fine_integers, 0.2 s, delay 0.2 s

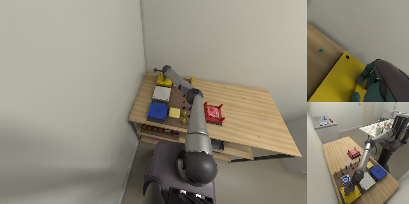R 807 217 43, 0 0 -100, 100 -1 0, 9, tips 17 28 107, 18 60 109, 6 44 69, -10 40 61, -22 40 55. Base. Camera 12 169 802, 54 11 -84, 21 -98 0
80738,21698,4289,-22336,-22054,32,923,1747,2765,10728,1793,6017,10862,626,4359,6866,-1005,4030,6120,-2165,4015,5525,0,0,0

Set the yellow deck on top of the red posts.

80811,21657,4770,-22332,-22033,38,0,1797,3395,10331,2053,4929,10269,626,4460,6619,-1004,4148,5890,-2172,4037,5293,6,4,0
